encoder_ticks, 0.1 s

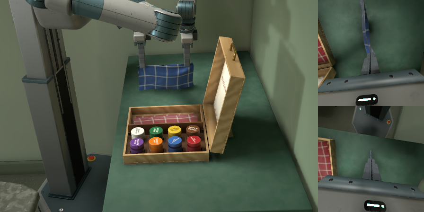R joints 73 -2 -107 122 -113 85 -65, 300 94 929, 0 0 -100, -22 97 0, 2. L joints 77 30 -102 113 73 -86 100, 492 134 929, -3 13 -99, -23 96 13, 2. Torso joints 847. Base. Camera 811 -1515 1751, -23 82 -52, 97 24 -5
2884,2021,826,3431,764,3016,1303,2,2921,2387,891,3339,2878,1072,3183,2,847,0,0,2048

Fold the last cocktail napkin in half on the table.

2884,2021,826,3431,764,3016,1303,1,2921,2387,890,3339,2878,1071,3184,2,847,0,0,2048
